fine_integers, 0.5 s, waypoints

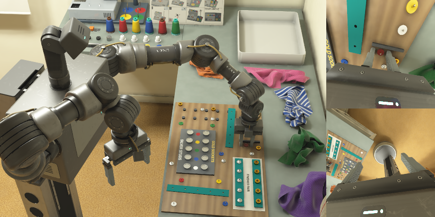R 372 -212 456, 0 0 -100, -50 -87 0, 110. L 594 419 21, 0 0 -100, 97 25 0, 32. Base. Camera 790 -994 1452, -28 70 -66, 94 35 -3
37207,-21196,45617,-30355,8068,-57,11000,59401,41911,2107,-19232,-24795,23,3180,0,0,0

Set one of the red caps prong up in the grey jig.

37197,-21194,45648,-30355,8068,-54,11000,59419,41914,2474,-19363,-24773,78,1580,7,0,-8
